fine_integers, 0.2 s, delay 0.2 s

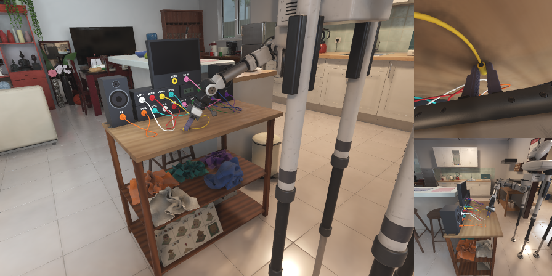R 707 157 816, 29 45 -85, -84 54 0, 14. Base. Camera -242 671 1209, 77 -51 -39, -57 -82 -5
70738,15728,81554,-12643,23009,3591,1412,0,0,0

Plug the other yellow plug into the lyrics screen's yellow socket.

70635,15634,81952,-12630,23008,3584,0,21,2,-1
